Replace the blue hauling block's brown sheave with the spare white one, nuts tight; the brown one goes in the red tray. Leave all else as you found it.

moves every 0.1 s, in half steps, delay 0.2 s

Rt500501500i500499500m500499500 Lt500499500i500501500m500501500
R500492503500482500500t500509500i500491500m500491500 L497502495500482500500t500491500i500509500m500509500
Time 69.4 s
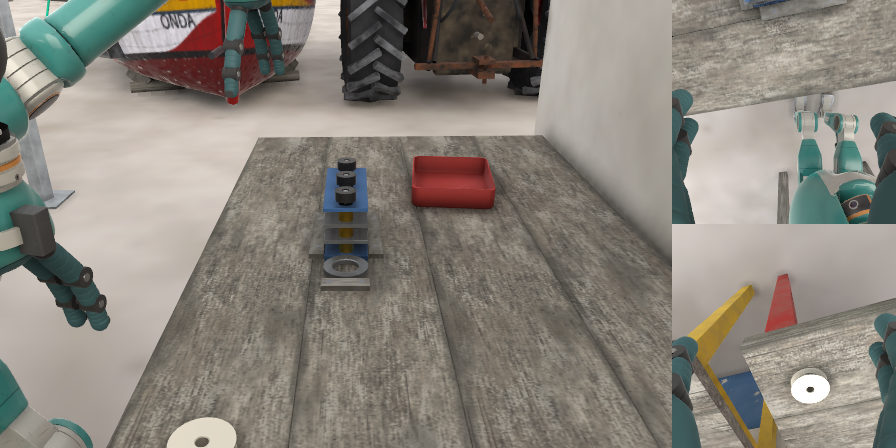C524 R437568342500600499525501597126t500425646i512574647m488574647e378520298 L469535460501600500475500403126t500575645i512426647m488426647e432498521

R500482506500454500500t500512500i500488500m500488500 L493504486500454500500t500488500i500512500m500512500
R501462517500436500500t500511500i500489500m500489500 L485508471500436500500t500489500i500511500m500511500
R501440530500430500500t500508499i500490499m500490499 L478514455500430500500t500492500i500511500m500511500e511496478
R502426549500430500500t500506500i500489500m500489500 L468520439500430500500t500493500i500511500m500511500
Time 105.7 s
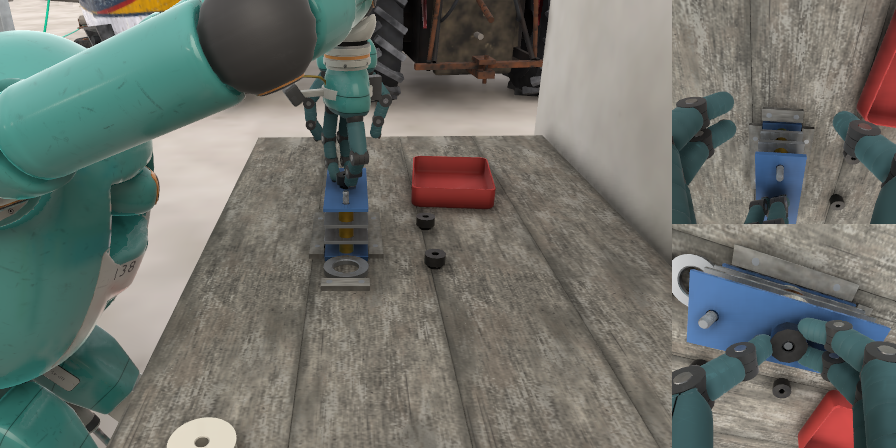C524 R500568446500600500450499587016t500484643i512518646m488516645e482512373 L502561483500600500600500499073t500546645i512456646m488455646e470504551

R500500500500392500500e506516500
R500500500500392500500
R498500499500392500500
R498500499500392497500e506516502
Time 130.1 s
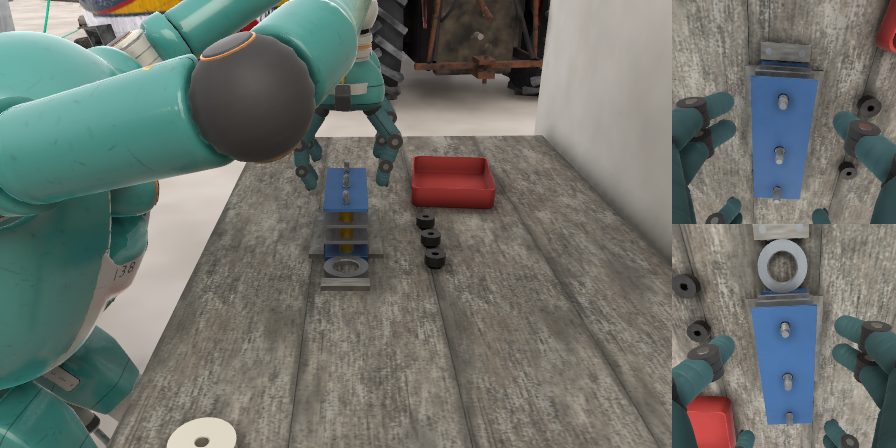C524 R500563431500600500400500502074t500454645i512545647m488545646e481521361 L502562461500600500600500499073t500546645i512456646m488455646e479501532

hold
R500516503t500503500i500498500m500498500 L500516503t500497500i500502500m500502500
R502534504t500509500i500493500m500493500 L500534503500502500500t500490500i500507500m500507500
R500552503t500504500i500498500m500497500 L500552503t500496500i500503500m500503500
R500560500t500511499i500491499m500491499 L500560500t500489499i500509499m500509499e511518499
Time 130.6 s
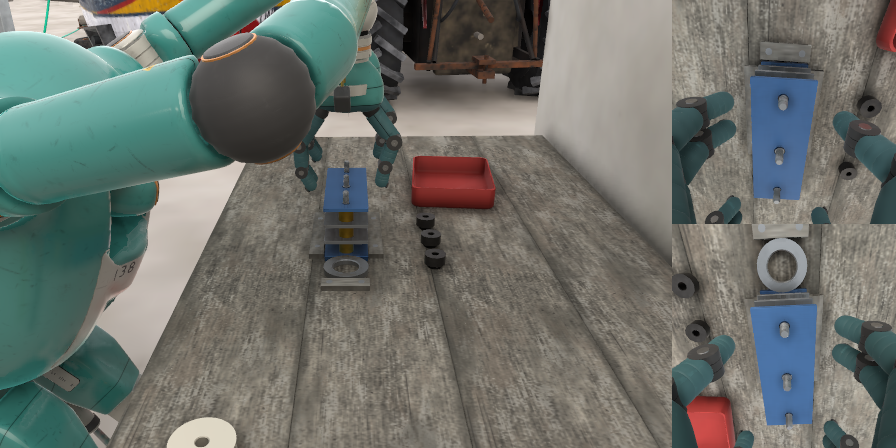C524 R500567432500600500400500502069t500457645i512543647m488543646e482523361 L502566461500600500600500498068t500543645i512458646m488457646e480503533

R500552500t500498500i500501500m500501500 L498550499t500503500i500499500m500499500e508512497
R500534500t500496500 L500532500
R500514500500502497500 L499516502
hold
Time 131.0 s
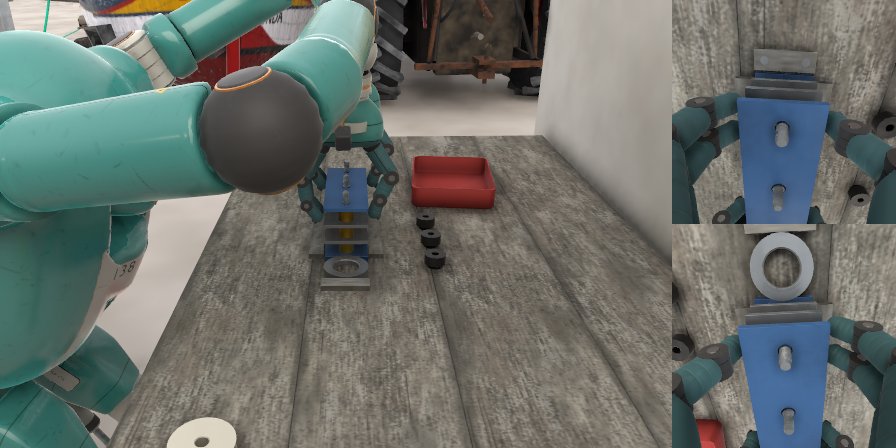C524 R500577432500600500400500501063t500460645i512540647m488540646e483529360 L502576461500600500600500498062t500540645i512461646m488460646e481506532

R501500498500500500500
Rt500505500i500496500m500496500 Lt500496500i500504500m500504500
R500500500t500511500i500488500m500489500 Lt500492500i500507500m500507500
Rt500505500i500496500m500496500 Lt500494500i500504500m500504500
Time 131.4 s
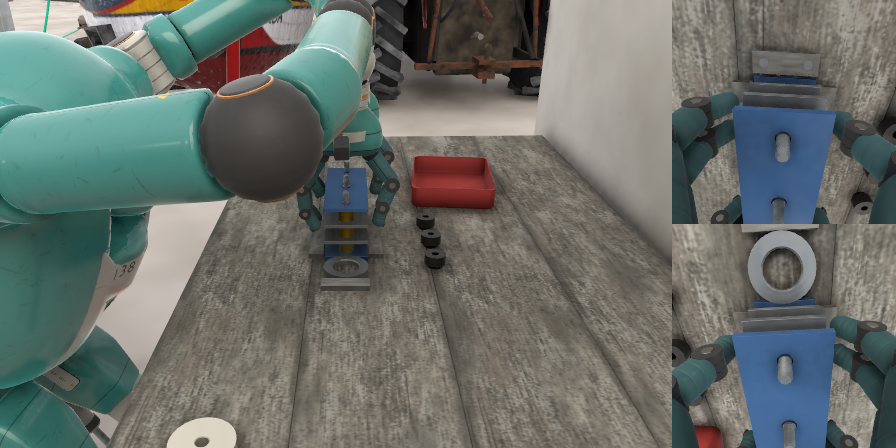C524 R500578432500600500400500502066t500458645i512541647m488541646e483529360 L502576461500600500600500498065t500542645i512460646m488459646e482506532

Rt500502500 Lt500498500i500503500m500503500
Rt500505499i500496499m500496499 Lt500499500i500501500m500501500
Rt500513497i500489498m500489498 Lt500491498i500507499m500507499
Rt500520495i500483497m500484497 Lt500483497i500513498m500513498
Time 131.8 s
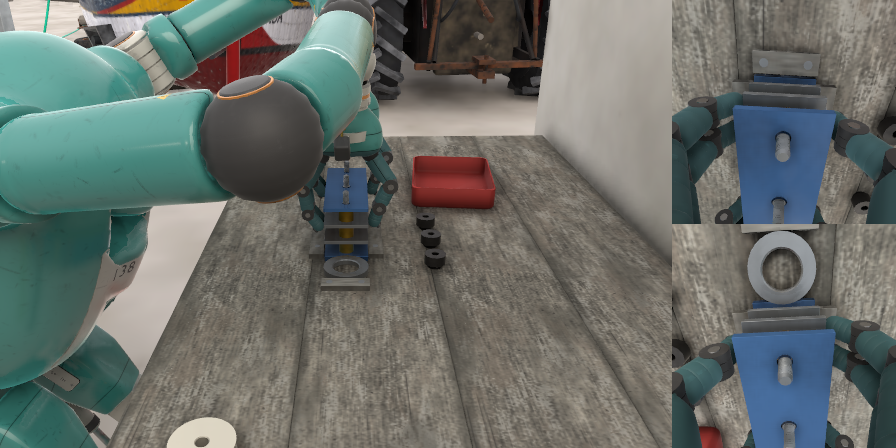C524 R500578432500600500400500502053t500466645i512535646m488535646e483529360 L502576461500600500600500498053t500535645i512465646m488465646e482506532

Rt500520495m500484497 Lt500480495i500516497m500516497
Ri500483497m500483497
Lt500480495i500517497m500517497
hold
Rm500484497
hold
R500498500 L500498500
R500490500 L500490500
R500480500 L500480500
R500468500 L500468500
R500462500 L500462500
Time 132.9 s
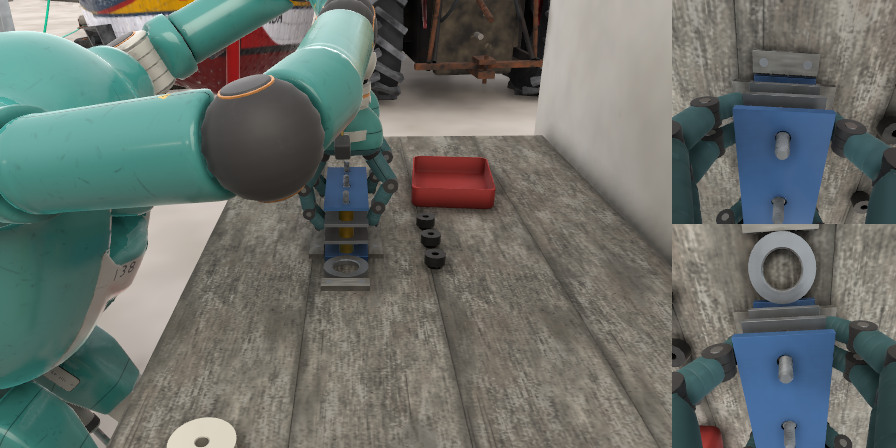C524 R500576432500600500400500502052t500466645i512535647m488535646e483528360 L502575461500600500600500498052t500535645i512465646m488465646e481506532

R500458500 L500458500
R500458500 L500458500
R500456500e495474503 L501458498
R507458498e495474503 L508458497
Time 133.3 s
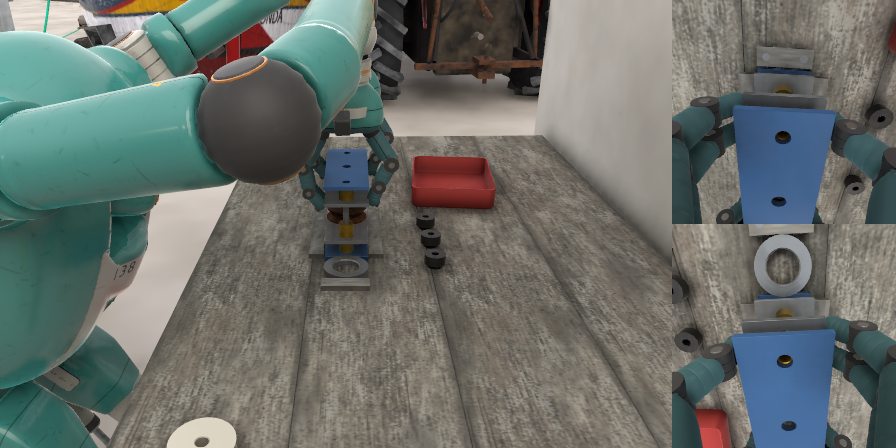C524 R500568432500600500400500502052t500466645i512535647m488535646e482524361 L502567461500600500600500498052t500535645i512465646m488465646e480503533

R532468491e497486503 L533468489
R561480484e502498507 L563480483
R579494478e505506510 L581494477
R586498477e505504512 L587498475
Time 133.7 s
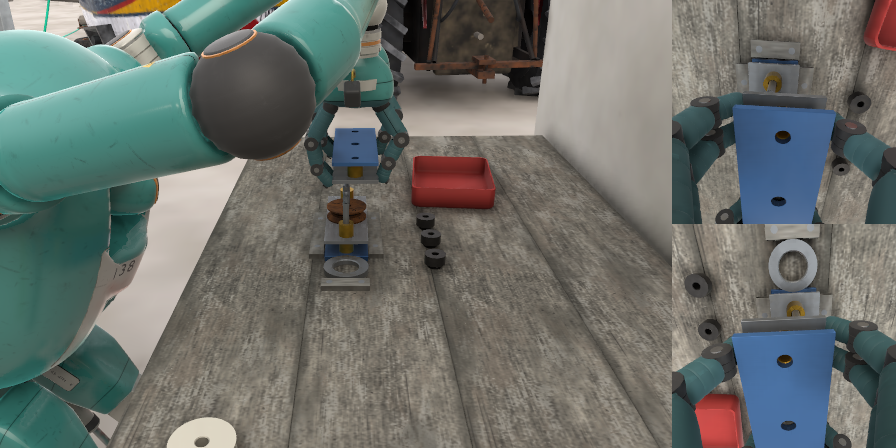C524 R506561430500600500400500502052t500466645i512535647m488535646e482521362 L509560459500600500600500498052t500535645i512465647m488465646e481502529

R583510477e507510514 L585510475
R577526481e508518515 L578526477
R553552488e509528508 L554552483
R529572494e507536495 L529572491
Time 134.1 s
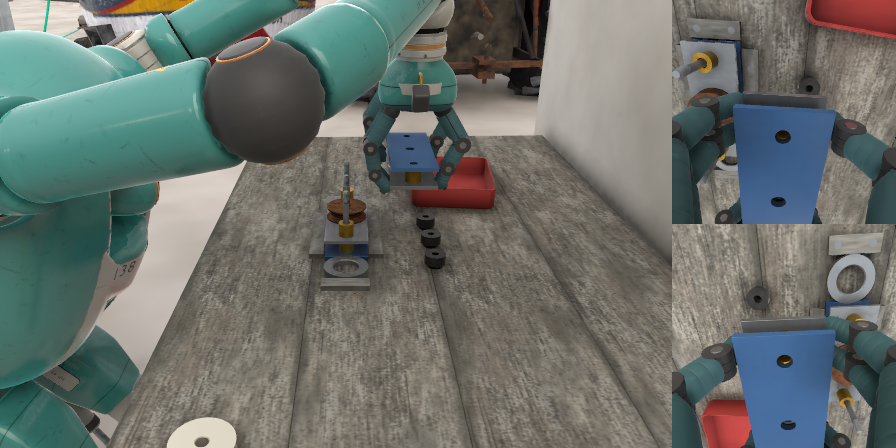C524 R524564425500600500400500502052t500466645i512535647m488535646e483524365 L527563454499600500600501498052t500535645i512465647m488465646e486507517

R511576499e502538491 L511574496
R502566501e504534493 L501564498
R497548503e501522493 L497546500
R497530503 L497528500
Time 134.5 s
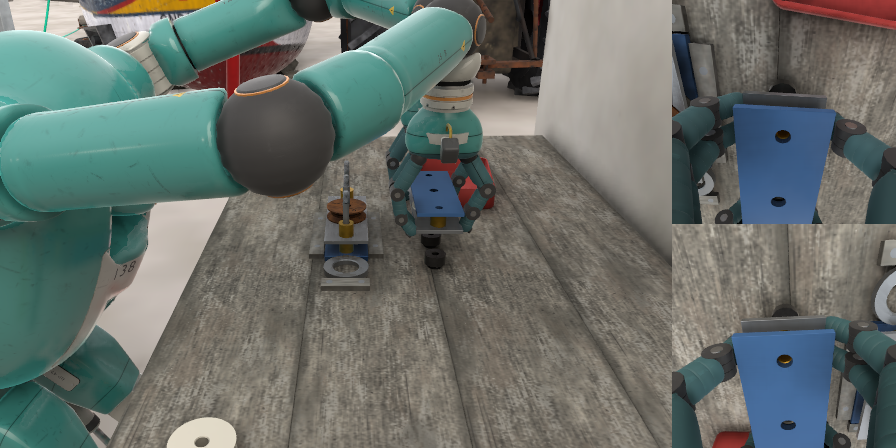C524 R528581424500600499400500502052t500465645i512535647m488535646e485531364 L531580453500600500600500498052t500535645i512465647m488465646e489514515

R499518502 L498518499
R499512502 L498512499
R499506502 L498504499
hold
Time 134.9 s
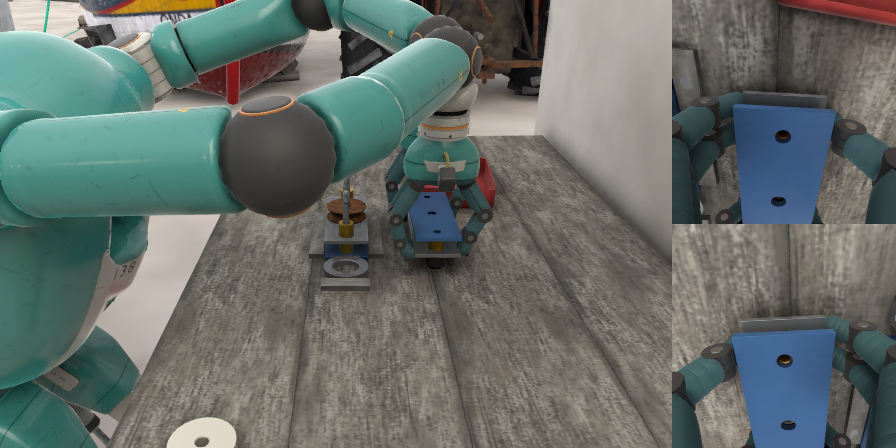C524 R528585424500600500400500502052t500465645i512535647m488535646e485534363 L531584453500600500600500498052t500535645i512465647m488465646e490517515

hold
R500498500
hold
hold
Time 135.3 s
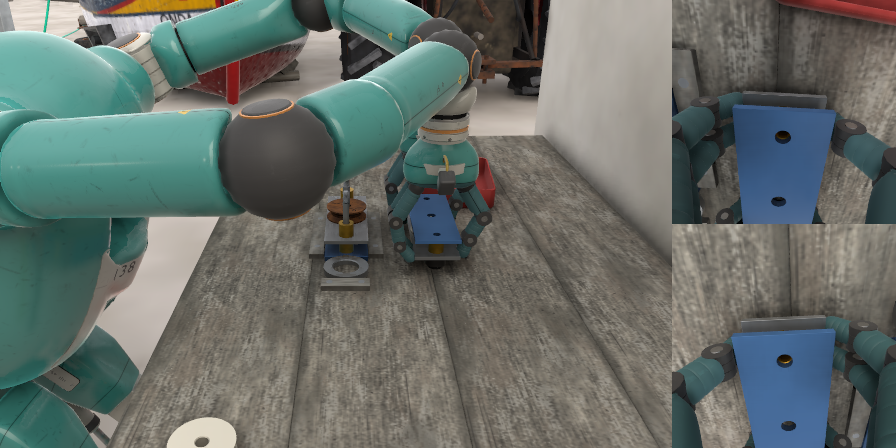C524 R528585424500600500400500502052t500466645i512535647m488535646e485534363 L531584453500600500600500498052t500535645i512465647m488465646e490517515

hold
R499500502t500512498i500490499m500490499 L498500499t500488498i500510499m500510499
Rt500502500i500498500m500498500 Lt500498500i500502500m500502500
Rt500499500i500501500m500501500 Lt500501500i500499500m500499500
R499498502t500498500i500502500m500502500 Lt500502500i500498500m500498500
R499486502t500497500i500504500m500504500 L500490500t500503500i500496500m500496500
R499466502t500494500i500506500m500506500 L500474500t500506500i500494500m500494500
R500432500t500493500i500506500 L500446500t500507500i500494500m500494500
R495408493t500495500 L497424500t500505500
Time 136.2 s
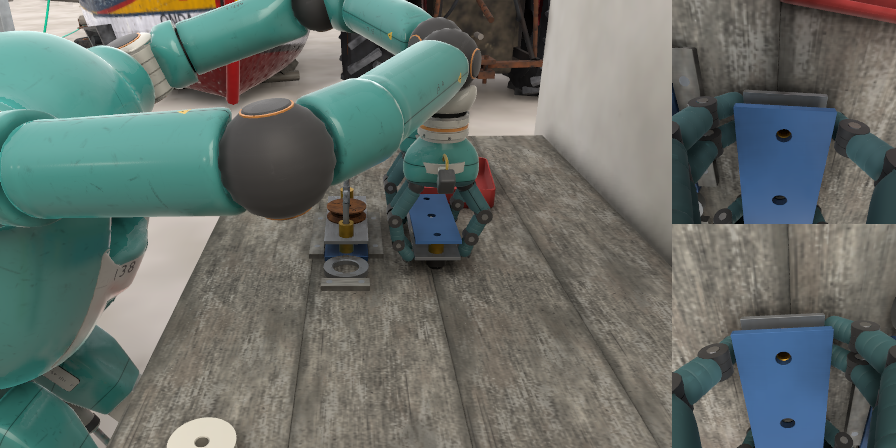C524 R528583424500600500400500502060t500462645i512538647m488538646e485532364 L530583453500600500600500498059t500538645i512462647m488462647e490516515

R478408468500502500500m500502500 L484410500t500502500
R457426437e467462437 L464410496
R441458412500502500500e455476411 L428442488
R431486399500504500500e442494395 L401478486
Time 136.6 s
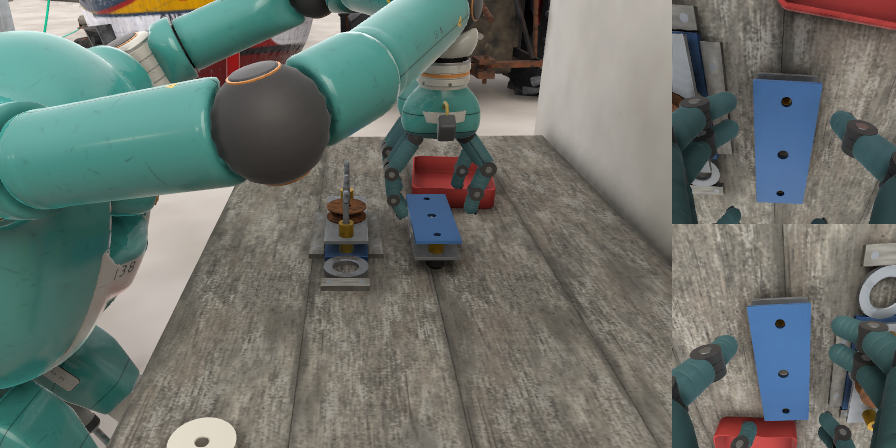C524 R525565420501600500400501503070t500456645i512543647m488542646e481524358 L528566453500600500600500498069t500544645i512457647m488457647e487508516

R427502392e431504390 L398496486
R427500392500504503500e421500398 L411498490
R427502392e412498406 L438500492
R427502392499504502500 L461502496
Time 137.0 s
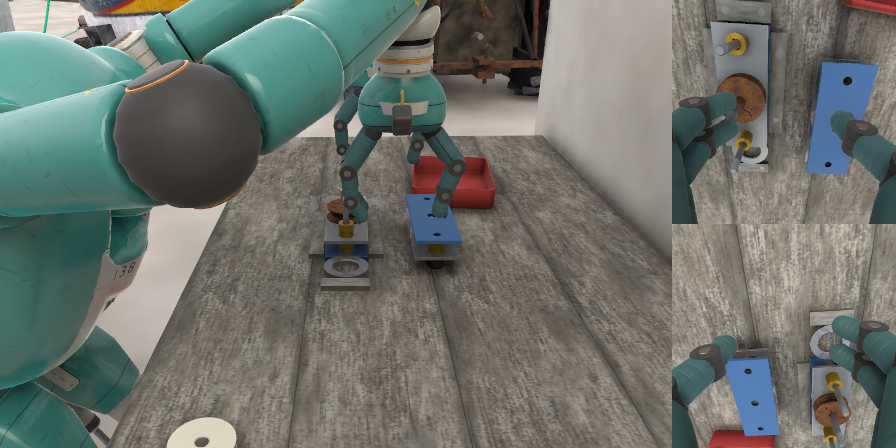C524 R510562398501600500400501505070t500456645i512543647m488543646e466523336 L509561450501600500600499498070t500544645i512457647m488457647e483501521

R428500393 L484500497
R428500393499502502500 L496500499
R427500392500504500500 L500500500
R425500394
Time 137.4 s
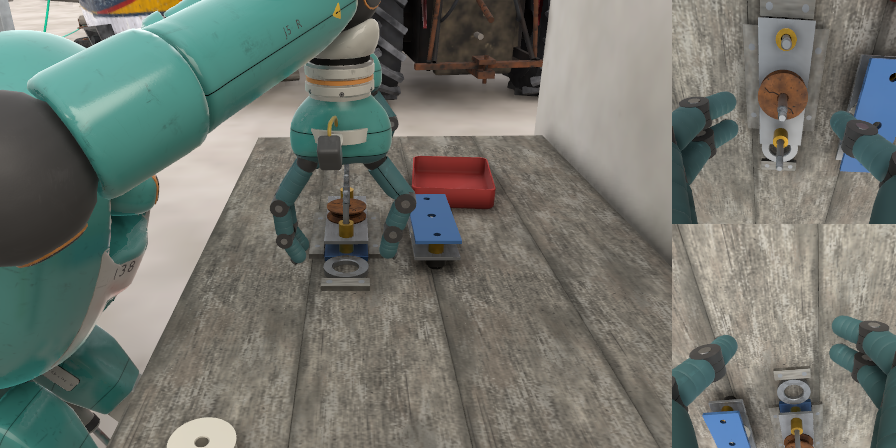C524 R492562372501600500400501508070t500456645i512543647m488543646e443522319 L501561449500600500600500498070t500544645i512457647m488457647e482500521

R425500394499502502500
R430506397499504502500
R439526408e382492496
R452546427499504502500e405496503
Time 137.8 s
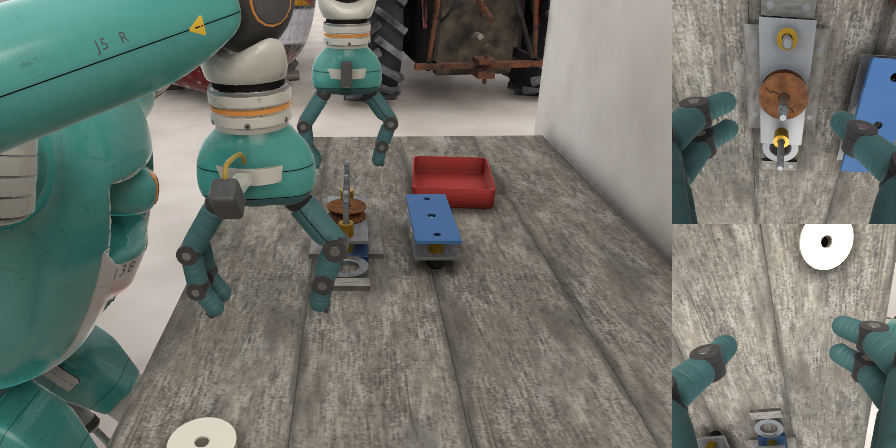C524 R478562352501600500400501509070t500456645i512543647m488543646e412519312 L501561449500600500600500498070t500544645i512457647m488457647e482500521

R473548458
R489538482
R498520496
hold
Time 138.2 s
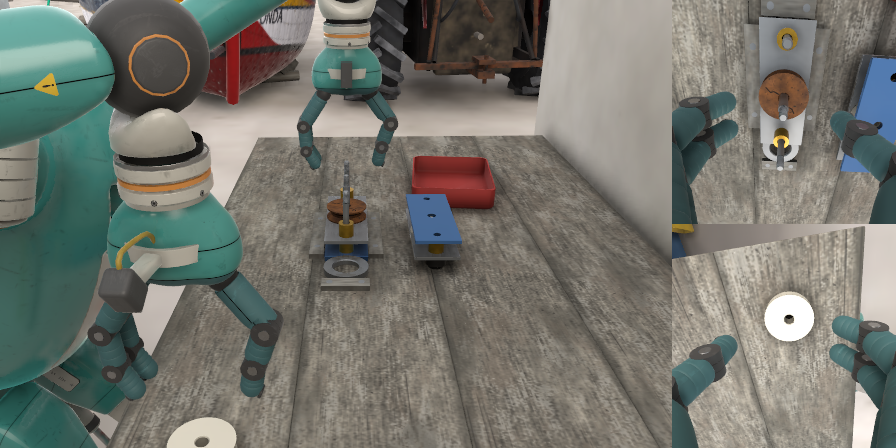C524 R469571340500600500401500512070t500456645i512543647m488543646e399518313 L501561449500600500600500498070t500544645i512457647m488457647e482501521

hold
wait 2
R502500501
hold
hold
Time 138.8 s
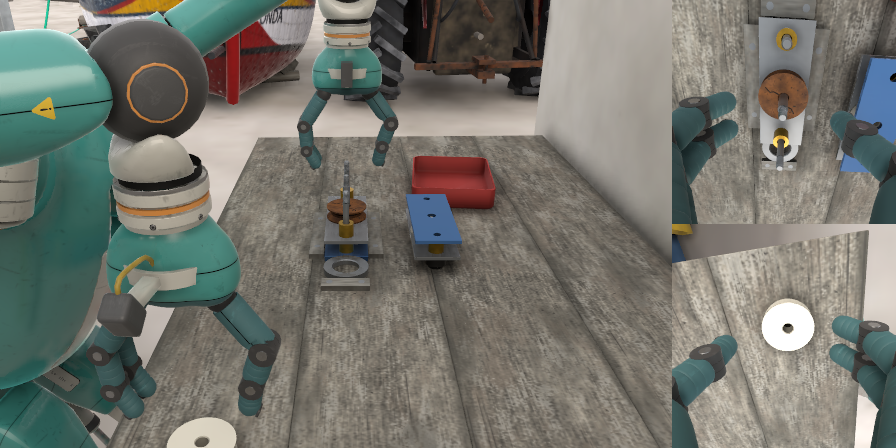C524 R469572339500600500401500512070t500456645i512543647m488543646e399518313 L501561449500600500600500498070t500544645i512457647m488457647e482501521

hold
R500508503 L501508493
R501518508 L502520489
R501534511 L502542489
R501548514 L501558493
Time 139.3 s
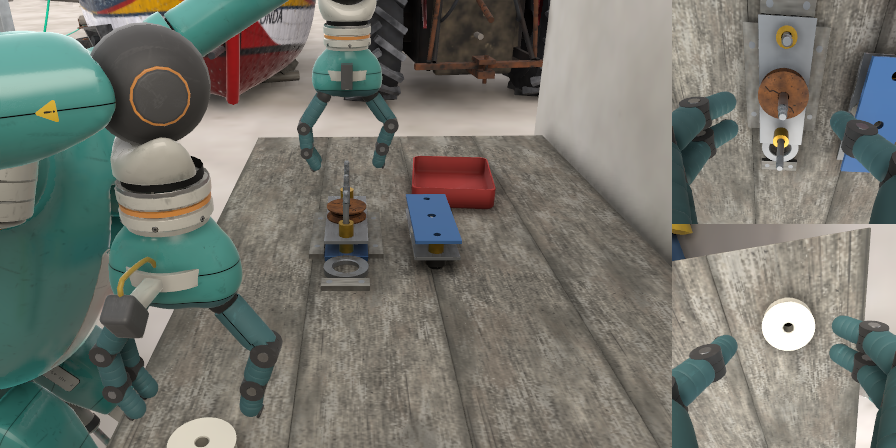C524 R469574340500600500401500512070t500456645i512543647m488543646e399518313 L502563448500600500600500498070t500544645i512457647m488457647e483501520

R499550510 L501562496e511518494
R499542504 L500554497
R500532500 L498538499
R500522500t500505500i500496500m500496500 L499526502t500496500i500504500m500504500
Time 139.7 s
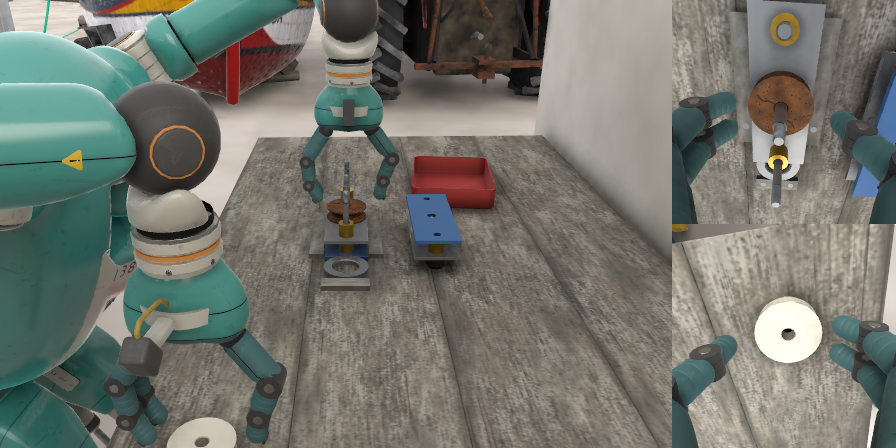C524 R469584342500600500401500512070t500456645i512543647m488543646e400518313 L502575447500600500600500498070t500544645i512457647m488457647e485506519

R500510500t500512500i500488500m500488500 Lt500488500i500512500m500512500
Rt500512500i500488500m500488500 L500504500t500488500i500512500m500512500
Rt500511500i500488500m500489500 Lt500489500i500511500m500512500
Rt500503500i500498500m500497500 Lt500496499i500503499m500503499
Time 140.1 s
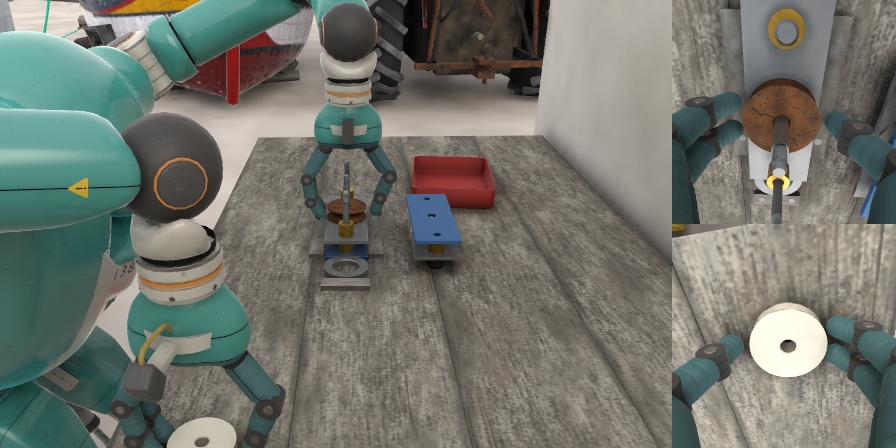C524 R469587342500600500401500512050t500466645i512533647m488533647e401518313 L502579447500600500600500498050t500534646i512467647m488467647e486507519

R500500500t500507499i500496499m500495499 Lt500493498i500505499m500505499
Rt500512497i500493498m500492498 Lt500488497i500509498m500508498
Ri500492498 Lt500488497m500509498
Rt500514497i500489498m500489498 Lt500487497i500511498m500511498
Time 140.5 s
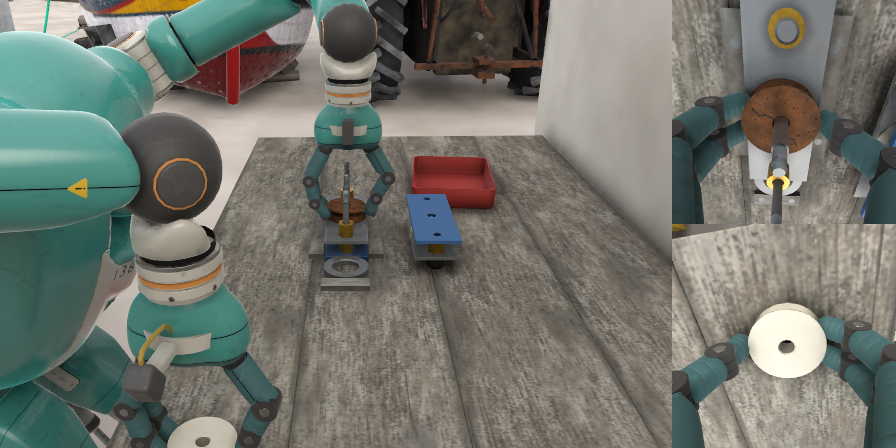C524 R469587342500600500401500512046t500468645i512531647m488531646e401518313 L502579447500600500600500498045t500531645i512469646m488469646e486507519

Li500511498
hold
Rm500489498
hold
R500498500 L500498500
R500486500 L500486500
R500468500 L500470500
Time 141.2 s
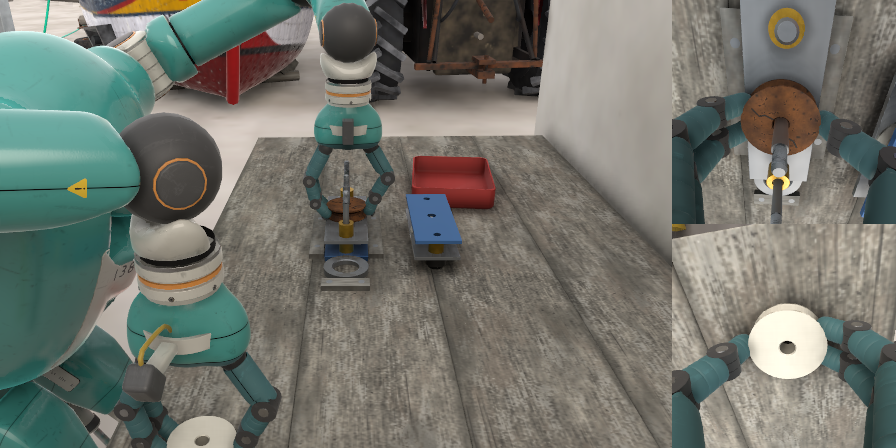C524 R469587342500600500401500512045t500469645i512531646m488531646e401518313 L502578447500600500600500498043t500530645i512469646m488470646e486507519

R500438500500498500500 L500456500
R500414503 L500450500
R504398517500498500500 L500446500
R510400538500496500500 L503446503
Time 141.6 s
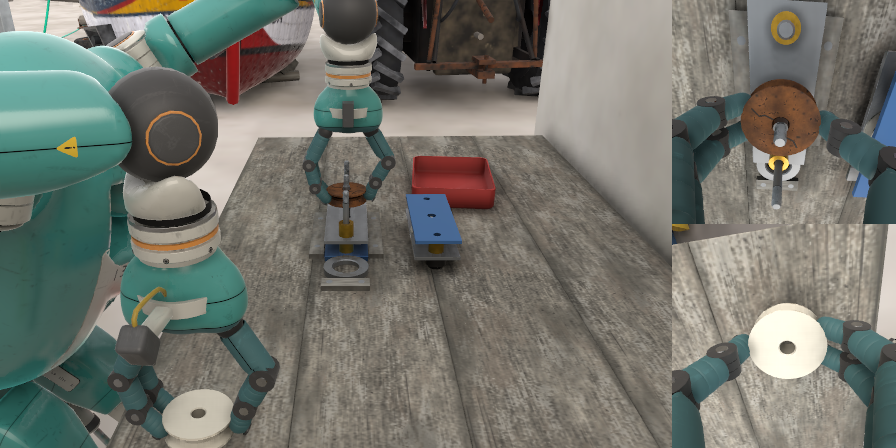C524 R469572343500600500401500511045t500469645i512531646m488531646e400517313 L502569447500600500600500498043t500530645i512469646m488470646e484504519

R521430571 L514448512
R530464600502496501500 L530454526500498500500
R534488617 L558472552500482500500
R536498618500498500500e631506526 L579492573502464501500
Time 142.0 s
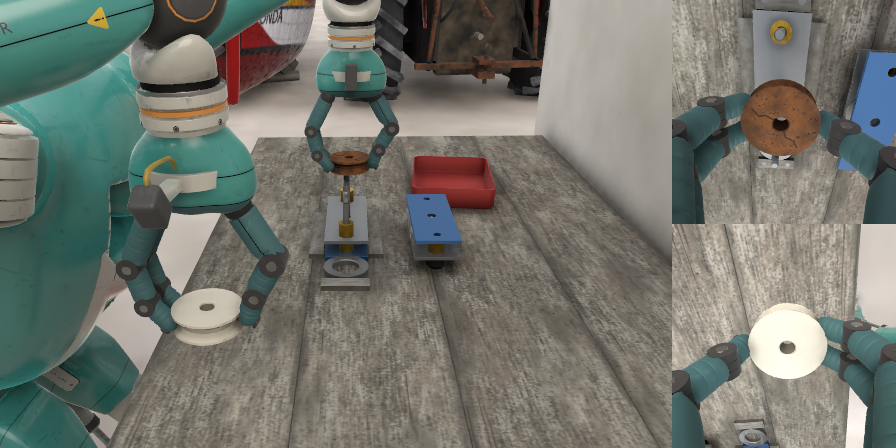C524 R474559359500600500400500508045t500469645i512531646m488531646e415519312 L506558451500600500600500500043t500530645i512469646m488470646e482501521

R536502618500498500500 L591500584502456501500
R535500619500496500500 L594500587501456498500
R536500618 L594502587501456498500
R536500618503498500500 L593502585501454498500e501512511
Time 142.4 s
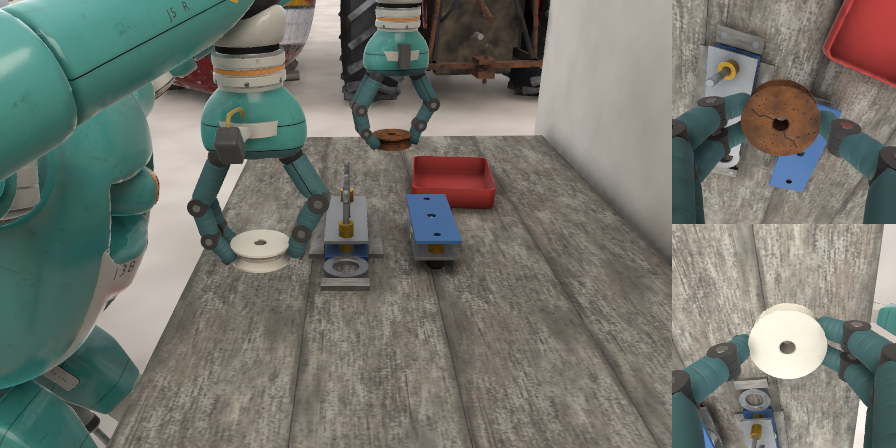C524 R481559382500600499400500506045t500469645i512531646m488531646e444520320 L523558467499600500596500528043t500530645i512470646m488470646e482504528

R534500617503498500500e600496586 L587514580500454500500e506518505
R534500617500496500500e589490593 L576528571501456498500e510522501
R535500619500496500500e581492602 L555552550501456498500
R535500619e570494605 L530570526501456498500
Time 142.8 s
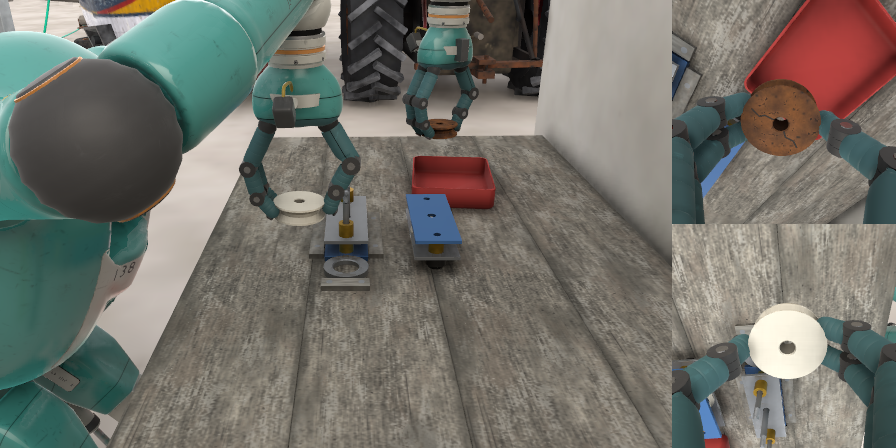C524 R490559410500600499400500504045t500469645i512531646m488531646e467520338 L543562485499600500579500561043t500530645i512470646m488470646e483508529

R534500617501498498500e558494605 L512562510501456498500
R533500612501496498500e546494606 L502542501500458500500
R527502600e534496595 L498520499498474499500
R523506581e523500575
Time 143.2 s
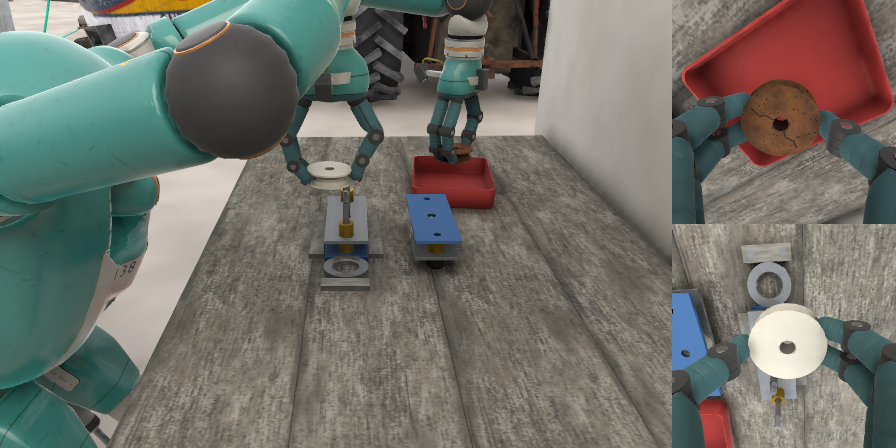C524 R497559435500600499400500502045t500469645i512531646m488531646e481518362 L546574488499600500556500583043t500530645i512470646m488470646e485512530

R514514549
R507520519 L498500499500500500500
R503516503
hold
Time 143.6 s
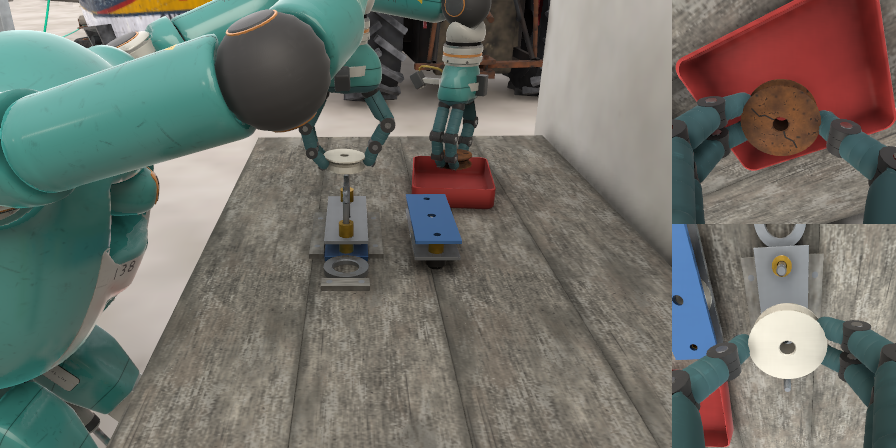C524 R500561444500600499400500502045t500469645i512531646m488531646e484519373 L546574488500600500555500583043t500530645i512470646m488470646e485512531

hold
hold
R499500502
R499500504
R501502508
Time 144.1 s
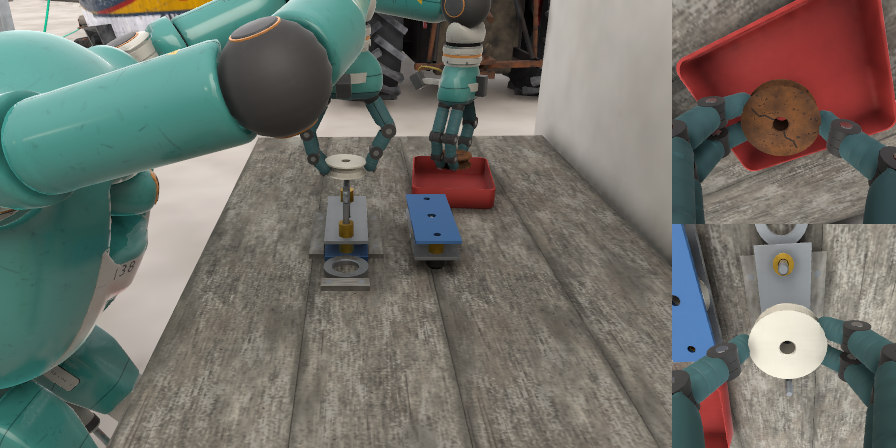C524 R500562444500600500400500502045t500469645i512531646m488531646e484520373 L546574487500600500555500583043t500530645i512470646m488470646e485512531

R502502510
R502504510
R501506508
R499508504
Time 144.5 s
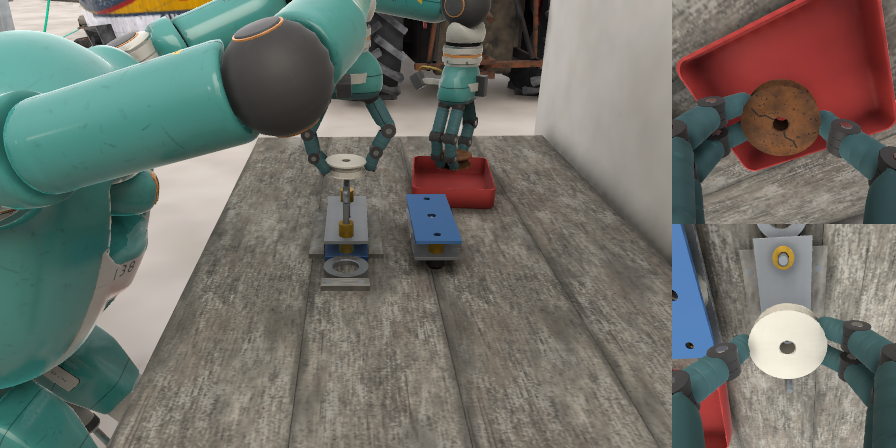C524 R500563446500600500400501502045t500469645i512531646m488531646e485520374 L546574487500600500555500583043t500530645i512470646m488470646e485512531

R499510502
R500510500
R500510500502500501500
R500512500
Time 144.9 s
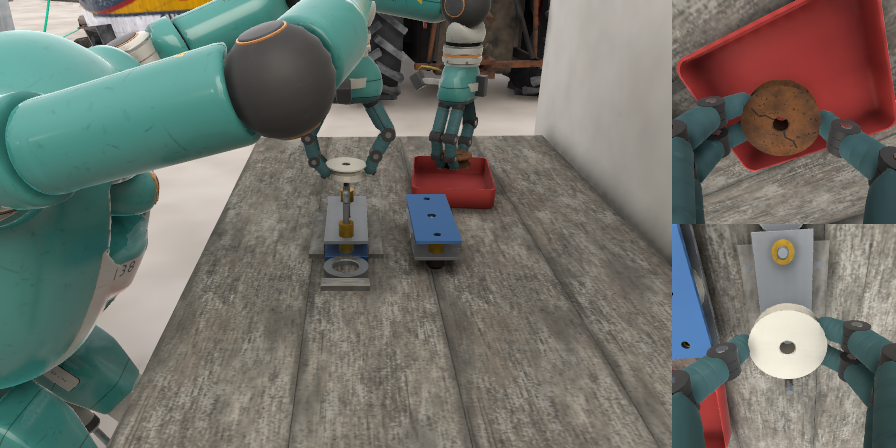C524 R500565447500600500400500502045t500469645i512531646m488531646e485521375 L546574487500600500555500583043t500530645i512470646m488470646e485512531

R501512498
R501510498
R500510500
R499510502
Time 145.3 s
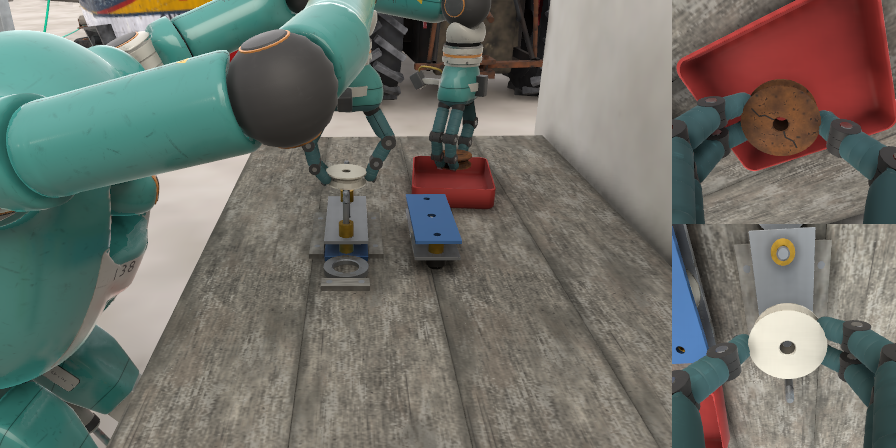C524 R500567446500600500400500502045t500469645i512531646m488531646e486523374 L546574487500600500555500583043t500530645i512470646m488470646e485512531

R500510500
R500506500
hold
hold
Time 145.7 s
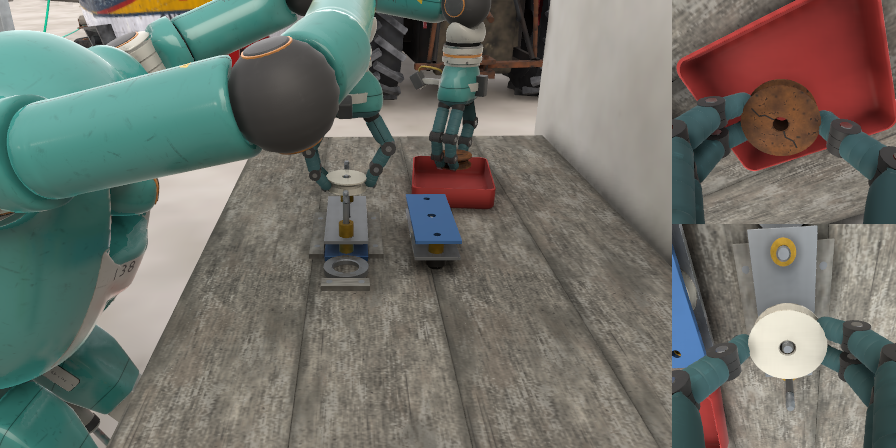C524 R500569446500600500400500502045t500469645i512531646m488531646e486524374 L546574487500600500555500583043t500530645i512470646m488470646e485512531

R500514500 L499510507
R500528500 L498522514
R500538500 L498540514
R500538500e503514497 L499548507
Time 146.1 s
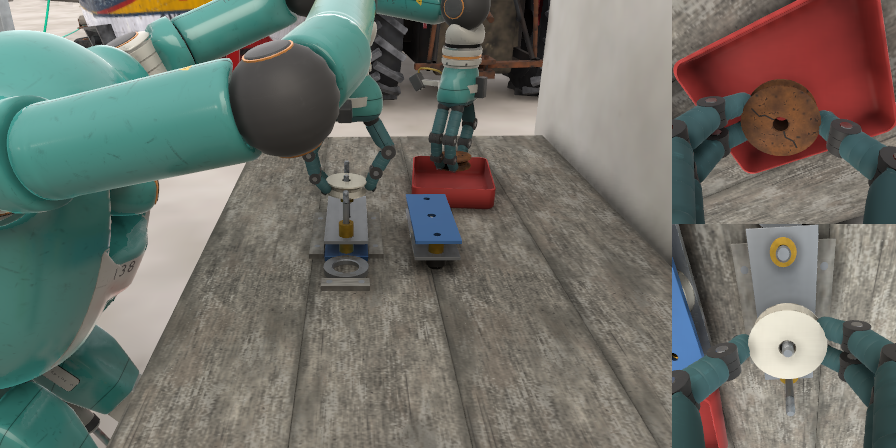C524 R500572446500600500400500502045t500469645i512531646m488531646e486526374 L546576489500600500555500583043t500530645i512470646m488470646e485513532

R500534500e501508498 L499542502
R500522500t500510498i500493499m500492499e503506497 L500526497t500491498i500508498m500508498
R500512500t500503500i500498500m500497500e500506500 L500514500t500497500i500503500m500503500
Rt500499500i500501500m500501500e501500498 L500504500500498500500t500501500i500499500m500499500
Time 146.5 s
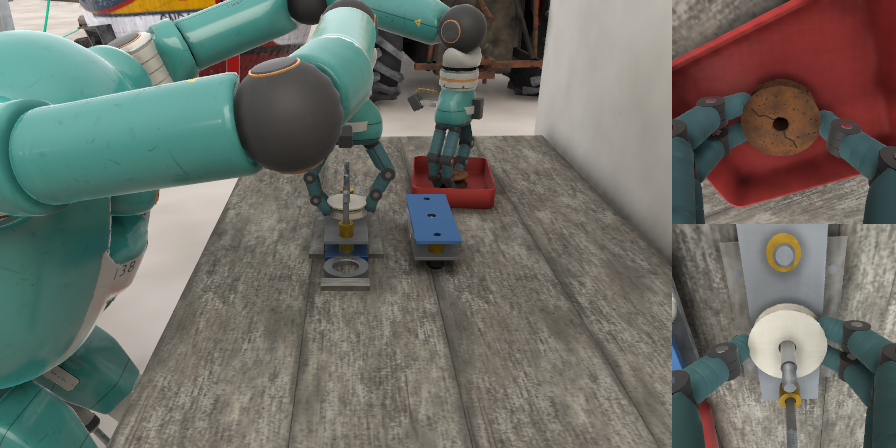C524 R500579446500600500400500502045t500469645i512531647m488531647e487528373 L546585490500600500555500583044t500530645i512469646m488470646e486517533

Rt500498500i500502500m500502500 Lt500502500i500498500m500498500
Rt500497500i500503500m500503500 L500500500500500500500t500503500i500497500m500497500
Rt500496500i500504500m500504500 Lt500504500i500496500m500496500
Rt500493500i500507500m500507500 Lt500506500i500493500m500493500
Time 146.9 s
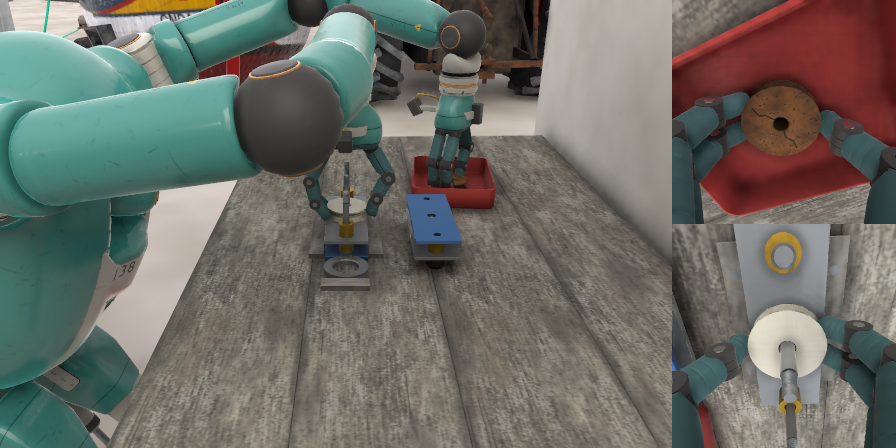C524 R500580447500600500400500502050t500466646i512533647m488534647e487528373 L546585490500600500555500584050t500534645i512467647m488467646e486517533

Ri500505500m500505500 Lt500505500i500495500
Lt500504500m500497500
R500496500 L500498500m500499500
R500484500 L500486500
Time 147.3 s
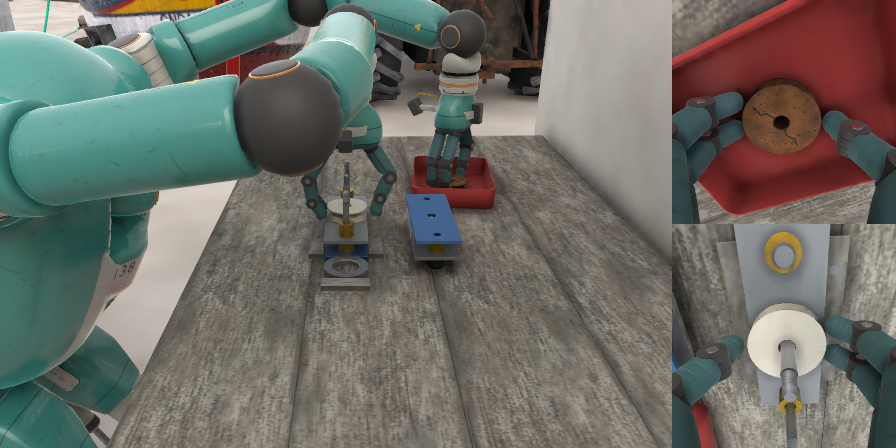C524 R500580447500600501400500502061t500460646i512538647m488539647e487528373 L546585490500600500555500584060t500539645i512462647m488461646e486517533

R500466500 L500470500
R500434500 L500442500
R505412494 L498418496500504500500
R537428469 L491404477500524500500
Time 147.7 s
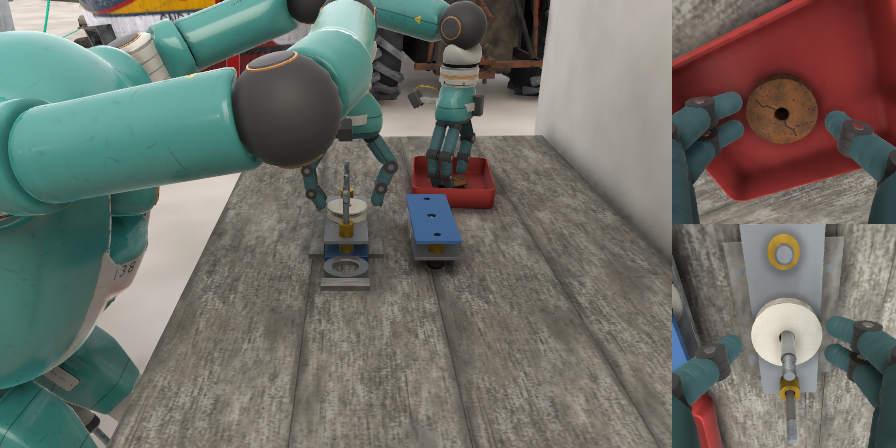C524 R501572447500600501400500502062t500460646i512538647m488539647e486525374 L546579490500600500555500584061t500540645i512462647m488461646e485514533

R572464441t500496500i500504500m500504500 L482412453500544500500t500504500i500496500m500496500
R595488423t500494500i500507500m500506500 L470444421500552500500t500506500i500493500m500494500
R598502420i500506500e495506472 L460480399502554501500i500494500m500494500
R586526431e497512476 L454498391502554501500
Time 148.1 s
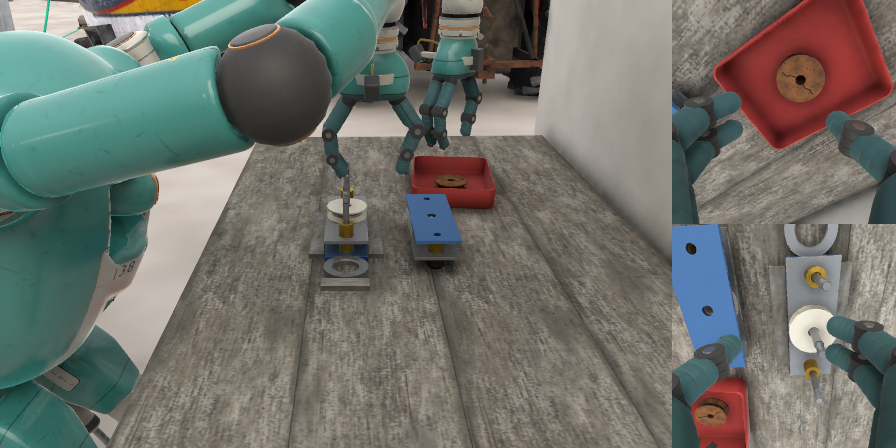C524 R516562434499600501400499502070t500456646i512543647m488543647e484522369 L541561477500600500578500562069t500544645i512457647m488458646e484508528

R568546445 L455506393500554500500
R540548469 L463528411498554499500e511502454
R516538487 L472548434498554499500
R503522500 L485548466499552502500
